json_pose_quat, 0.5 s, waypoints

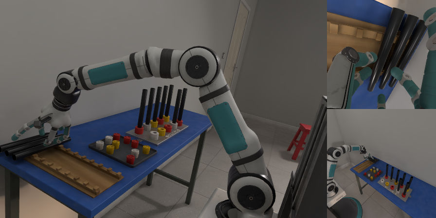R 744 122 82, 42 1 -91, 74 -59 34, 75, tips 0 -26 146, 97 -32 140, 15 21 147, -50 68 147, -25 -9 147. Base. Camera 46 652 475, 42 -87 -26, -87 -47 17
{"arm": {"position": [0.744, 0.122, 0.082], "rotation": [0.095, 0.869, 0.445, 0.192], "gripper": 0.075, "thumb": [0.000, -0.026, 0.146], "index": [0.097, -0.032, 0.140], "middle": [0.015, 0.021, 0.147], "ring": [-0.050, 0.068, 0.147], "little": [-0.025, -0.009, 0.147]}, "base": [0.000, 0.000, 0.000]}

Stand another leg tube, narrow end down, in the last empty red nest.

{"arm": {"position": [0.767, 0.123, 0.034], "rotation": [0.098, 0.867, 0.449, 0.195]}}
